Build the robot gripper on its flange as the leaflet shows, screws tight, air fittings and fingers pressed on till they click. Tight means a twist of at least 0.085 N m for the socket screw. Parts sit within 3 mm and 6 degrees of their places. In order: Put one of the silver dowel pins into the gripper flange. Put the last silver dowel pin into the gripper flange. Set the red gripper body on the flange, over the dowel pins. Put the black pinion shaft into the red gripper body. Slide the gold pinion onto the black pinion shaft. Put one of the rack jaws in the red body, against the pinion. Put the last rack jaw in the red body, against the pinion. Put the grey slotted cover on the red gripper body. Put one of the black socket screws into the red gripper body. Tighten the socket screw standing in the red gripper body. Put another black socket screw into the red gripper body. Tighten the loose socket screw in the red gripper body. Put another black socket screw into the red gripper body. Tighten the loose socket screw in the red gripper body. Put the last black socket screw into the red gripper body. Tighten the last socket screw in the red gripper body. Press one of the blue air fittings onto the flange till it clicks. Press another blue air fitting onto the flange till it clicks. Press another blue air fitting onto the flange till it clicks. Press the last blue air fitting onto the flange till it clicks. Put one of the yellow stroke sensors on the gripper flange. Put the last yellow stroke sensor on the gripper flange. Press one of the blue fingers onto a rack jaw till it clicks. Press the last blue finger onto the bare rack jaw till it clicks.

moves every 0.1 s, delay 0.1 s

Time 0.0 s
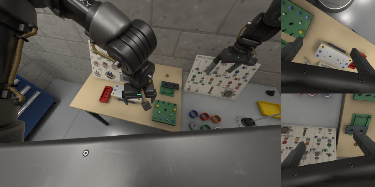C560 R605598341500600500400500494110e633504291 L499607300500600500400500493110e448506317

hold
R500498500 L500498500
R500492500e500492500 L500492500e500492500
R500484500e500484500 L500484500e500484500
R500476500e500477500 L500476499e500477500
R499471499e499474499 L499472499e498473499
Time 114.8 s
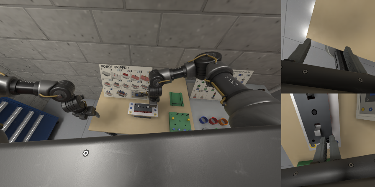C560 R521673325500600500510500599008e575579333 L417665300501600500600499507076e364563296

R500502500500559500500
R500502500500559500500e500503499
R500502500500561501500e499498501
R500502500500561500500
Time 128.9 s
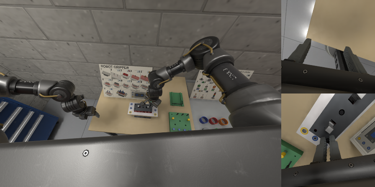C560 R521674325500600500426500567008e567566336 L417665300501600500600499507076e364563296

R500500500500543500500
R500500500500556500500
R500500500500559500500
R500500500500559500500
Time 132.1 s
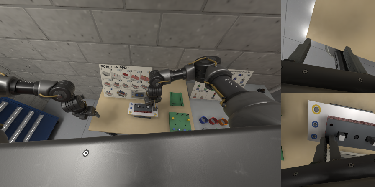C560 R521674324500600500405500469009e577583331 L417665300501600500600499507076e364563296

hold
hold
hold
R500500500500496499500e497496502
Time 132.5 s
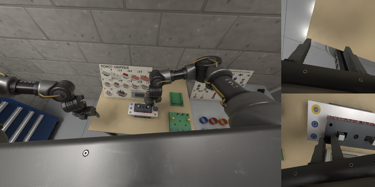C560 R521674325499600500405500469014e577583331 L417665300501600500600499507076e364563296

R500500500500478499500e495493503
R500500500500457500500
R500500500500444500500
R500500500500441500500e495487505
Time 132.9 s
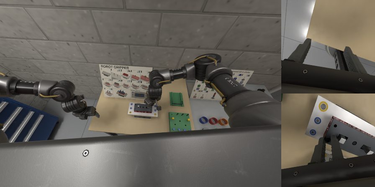C560 R521675325500600500430500429014e576580332 L417665300501600500600499507076e365564296

R500499500500441500500
R500499500500441500500
R500500500500441500500e494487504
R500500500500441500500
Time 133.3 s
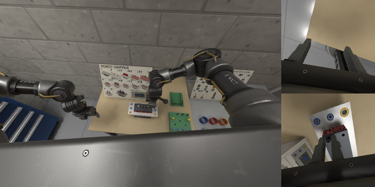C560 R521674325500600500503500400014e573575334 L417665300501600500600499507076e364563296

R500500500500441500500
R500500499500441500500e492486504
R500499500500441500500
R500499500500441500500
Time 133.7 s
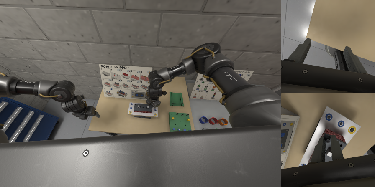C560 R521674325500600500574500433014e570569335 L417665300500600500600499507076e364564296

R500500500500440500500
R500500500500441500500e498496501
R500500500500441500500
R500500500500441500500e500500500
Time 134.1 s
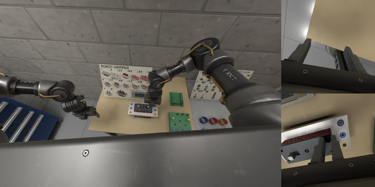C560 R521674325500600500600500507014e568567336 L417665300501600500600499507076e364563296

R500500500501440500500e500500500
R501500500500441500500
R500500500500442500500e501500500
R500499500500441500500
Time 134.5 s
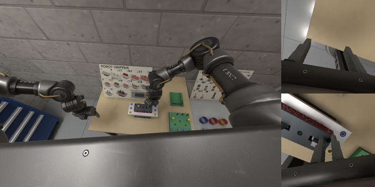C560 R521674325500600500564500577014e567566336 L417665300501600500600499507076e364563296

R500500499500440500500e501504499
R500500500500441500500
R501500500500441500500e502501500
R500499501500441500500e500499500
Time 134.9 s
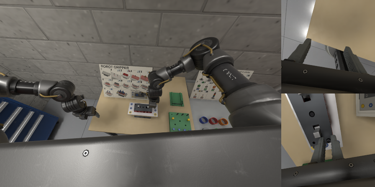C560 R521674325500600500499500600014e567567336 L417665300501600500600499507076e364564296

R500500500500440500500
R500500500500444500500e501503499
R501500499500463500500
R500500499500484500500
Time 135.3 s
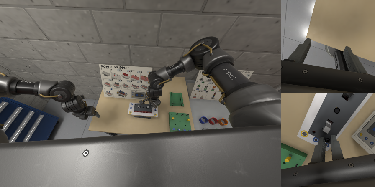C560 R521675325500600500430500572014e567566336 L417665300501600500600499507076e365564296

hold
hold
hold
R500500500500500500486
hold
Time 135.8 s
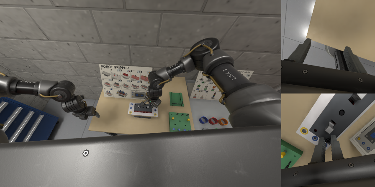C560 R521675325500600500425500567012e568567336 L417665300501600500600499507076e365564296

hold
hold
R500500500500512500500
R500500500500534500500
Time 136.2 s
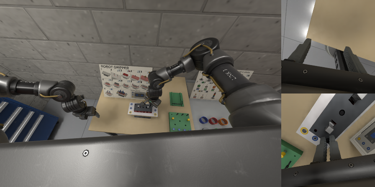C560 R521675325500600500426500567008e568567336 L417665300501600500600499507076e364564296

R500500500500551500500
R500500500500558500500
R501500500500559500500
R501500500500559501500
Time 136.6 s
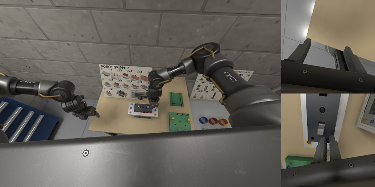C560 R521675325500600500494500600008e571572334 L417665300501600500600499507076e364564296

R501500500500559500500
R500500500500559500500e505510497
R500500500500559500500
R500500499501560500500
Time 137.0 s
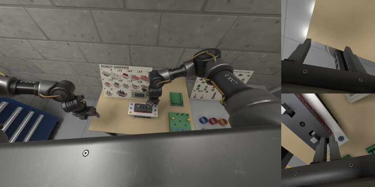C560 R521675325500600500560500580008e574576333 L417665300501600500600499507076e364564296

R500499499500560500500
R500499499500559500500
R500499499500559500500e501503499
R500499499500558500500e499498501
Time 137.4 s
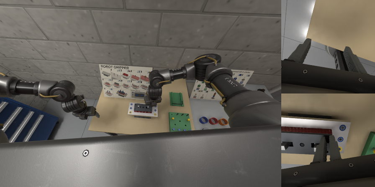C560 R521675325500600500600500501008e576581331 L417665300501600500600499507076e364564296

R500499499500558501500e500499500
R500499499500559501500e500497501
R499499499500559501500
R499499499500560500500e499501500
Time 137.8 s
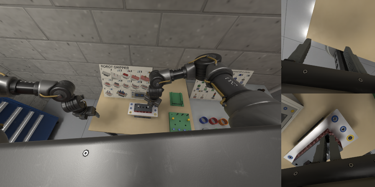C560 R521674325500600501571500429008e576580332 L417665300501600500600499507076e364564296

R499499499500560500500e499498501
R499499499500560501500
R499499499500559501500e500497501
R499499500500559501500
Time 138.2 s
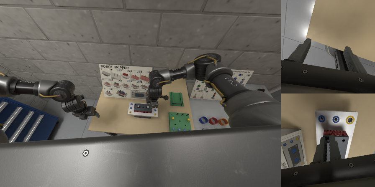C560 R521674325500600501498501400008e576580332 L417665300501600500600499507076e364563296

R499499500500559501500e500502499
R499499500500560501500e500497501
R499499500500560501500
R499499500500559501500
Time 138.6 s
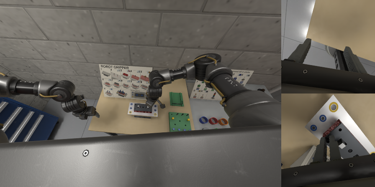C560 R521675325500600501427500432008e575580332 L417665300500600500600500507076e364564296

R499499500500548500500e503508497
R499499501500526500500
R499499501500508501500
hold
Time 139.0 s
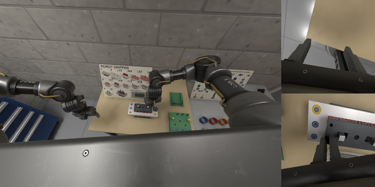C560 R521675325500600500405500470008e576582331 L417665300500600500600500507076e364564296

hold
R499499501500500500510
R499499501500500500506
hold
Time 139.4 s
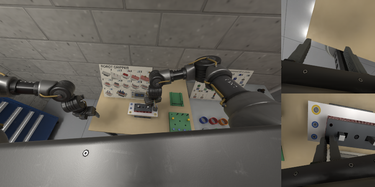C560 R521674325500600500405500470018e576582331 L417665300500600500600500507076e364564296

hold
R501500499500496500500
R501500499500477500500
R501500500500456500500
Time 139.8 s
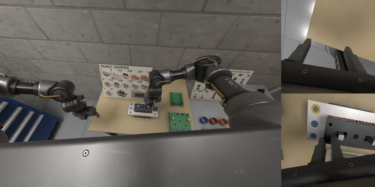C560 R521674325500600500408500460014e576582331 L417665300501600500600499507076e364564296

R500500500500444500500e495487505
R500500500500441500500
R500499500500441500500
R500499500500441500500
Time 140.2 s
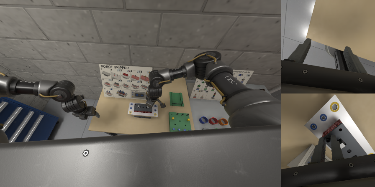C560 R521674325500600500463500407014e575577333 L417665300501600500600499507076e365564296

R501500500500441500500e493488504
R500500500500441500500
R500500500500441500500
R500499499500440500500e492486504
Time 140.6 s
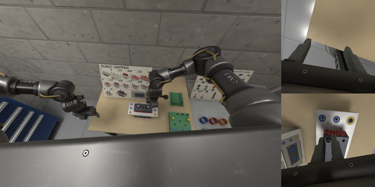C560 R521674325500600500541500409014e572573334 L417665300501600500600499507076e364564296

R500500499500440500500
R500499500501440500500
R500500500500441500500e491486503
R501500500500441500500e495490502
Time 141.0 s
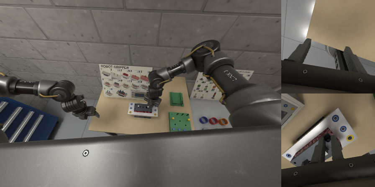C560 R521674324500600500594500467014e568567336 L417665300501600500600499507076e364563296

R500500501500442500500e499496501
R500500500500441500500
R500500500500440500500e500500500
R500500500500441500500
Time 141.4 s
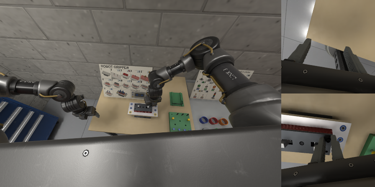C560 R521674325500600500593500536014e567566336 L417665300501600500600499507076e364563296

R500500500500441500500e503504499
R500500500501441500500
R500500499500441500500e502501500
R500499500500441500500e500500500
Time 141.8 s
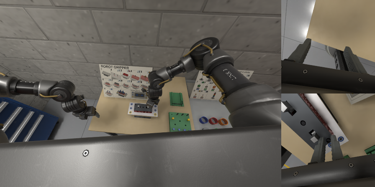C560 R521674325500600500529500596014e567566336 L417665300501600500600499507076e364564296

R500500500500441500500
R501500500500441500500e500500500
R501500500500441500500e501500500
R500500500500444500500e504505499
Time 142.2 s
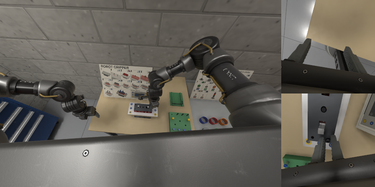C560 R521674325500600500461500592014e567566336 L417665300501600500600499507076e365563296

R500500500500462500500
hold
hold
hold
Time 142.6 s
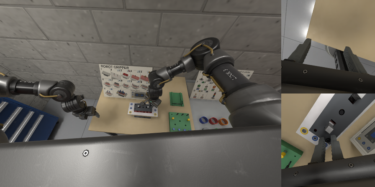C560 R521674325500600500426500567014e568567336 L417665300501600500600499507076e364564296

R500499500500500500486
hold
hold
hold
R500500500501504500500
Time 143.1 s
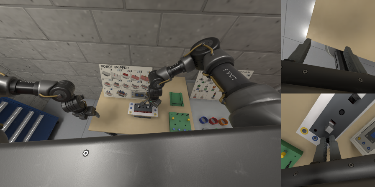C560 R521674325500600500426500567008e568567336 L417665300501600500600499507076e364563296

R500500500501522500500
R500500500500542500500
R500500500500555500500
R500500500500558501500
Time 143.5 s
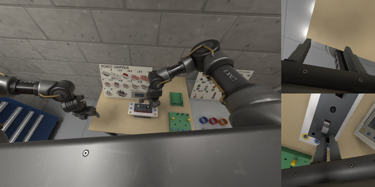C560 R521674325500600500464500593008e570570335 L417665300501600500600499507076e364563296

R500500500500558501500
R500500500500558500500
R500500500500558500500
R500500500500558500500
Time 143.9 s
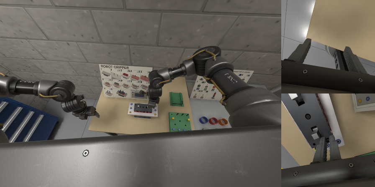C560 R521674325500600500541500591008e573575334 L417665300501600500600499507076e364563296

R500500500500558500500
R500500500500559501500e505508497
R500499500500557501500
R500499500500557500500
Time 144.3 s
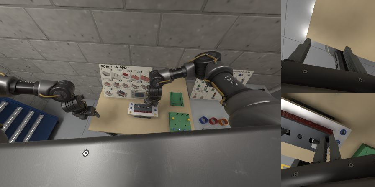C560 R521674325500600500590500544008e575579333 L417665300501600500600499507076e364563296

R500499500500558500500e500502499
R500499500500558500500
R500499500500558500500e498497501
R500499500500558500500e498498501
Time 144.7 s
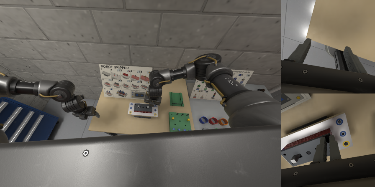C560 R521675325500600500591500458008e576581332 L417665300501600500600499507076e364564296

R500499500500558500500
R500499500500558500500e499498501
R500499500500558500500e499498501
R500499500500555500500
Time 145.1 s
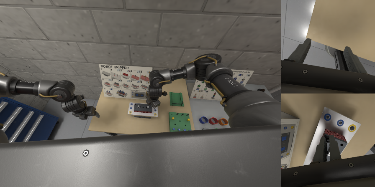C560 R521674325500600500535500406008e575580332 L417665300501600500600499507076e364563296

R500499500500536500500
R499499500500516500500
hold
hold
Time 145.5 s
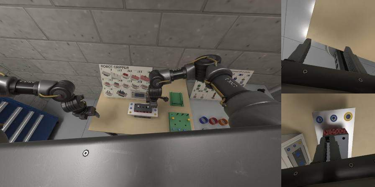C560 R521674325500600500503500400008e576581331 L417665300500600500600500507076e364563296

hold
R499499500500522501500e498491503
R499499500500545501500
R500499500500559500500e499497501
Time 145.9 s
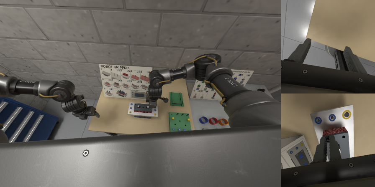C560 R521675325500600500485500401008e576581332 L417665300500600500600500507076e364564296

R500499500500557500500e499498501
R500499500500538500500
hold
R501499499500503500500
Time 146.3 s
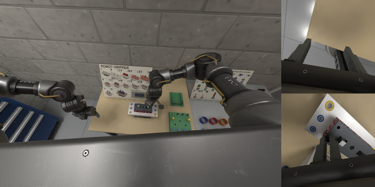C560 R521674325500600500429500429009e575580332 L417665300501600500600499507076e364563296

hold
hold
R500499499500521500500
R500499499500539500500
R500499499500535500500
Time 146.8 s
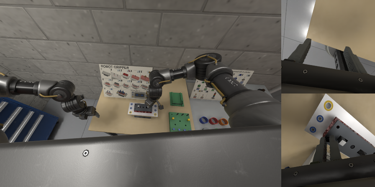C560 R521674325500600501418500442008e576581331 L417665300501600500600499507076e365563296

hold
hold
hold
hold
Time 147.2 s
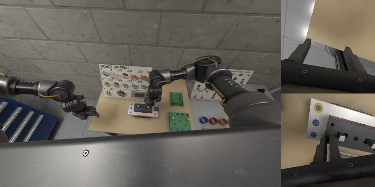C560 R521674325500600501408500461008e576582331 L417665300501600500600499507076e364563296

R500500500500500500512
hold
hold
hold
R500496500
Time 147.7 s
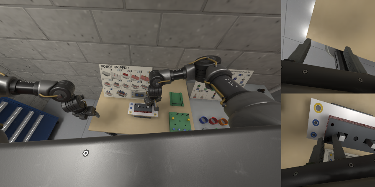C560 R521674325500600501408500461020e576582331 L417665300501600500600499507076e364563296

R500488500e499486505
R502482499500498500500e499476508
R505481498500494500500e501473508
R510488497500486500500
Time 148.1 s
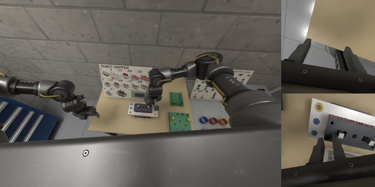C560 R521670325500600501409500459020e576575333 L417665300501600500600499507076e364563296

R518497496500474500500
R526505495499465500500
R530508494499460500500
R531508493500458500500
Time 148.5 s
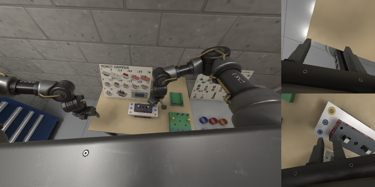C560 R529669323500600500429500429020e584573333 L417665300501600500600499507076e365564296

R530508493500457500500
R530508493500456500500
R530508494500457500500
R531508493500456500500
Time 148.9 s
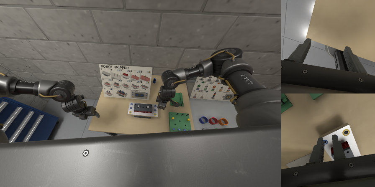C560 R541672320500600500480500402020e595573330 L417665300501600500600499507076e364564296

R531508493500457500500
R530509493500457500500
R530508494501456500500e525497489
R530508493500456500500e524495489
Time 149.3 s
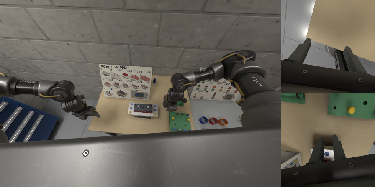C560 R553675318500600500538500407020e606573325 L417665300501600500600499507076e364564296

R530508494500457500500
R531508494500457500500
R531508493501457500500e528503481
R528508493501460500500e530507478
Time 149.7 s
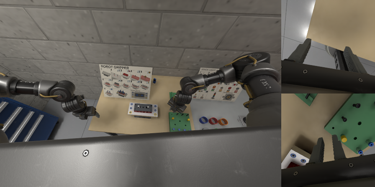C560 R563678316500600500579500438020e613572321 L417665300501600500600499507076e365564296

R525508494500464500500e526508479
R520509496500472500500
R513511498500481500500
R506513499500490500500
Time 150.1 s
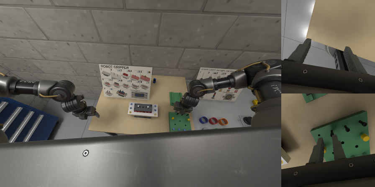C560 R574682313500600500599500486020e624574313 L417665300500600500600500507076e364563296

R502515500
R500512500
hold
R500501500
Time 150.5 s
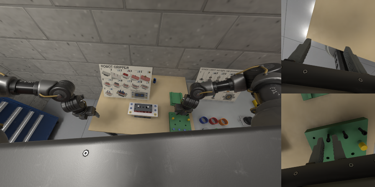C560 R575687313500600500600500491020e623577312 L417665300501600500600499507076e364563296

hold
hold
R500500500500500500480
hold
hold
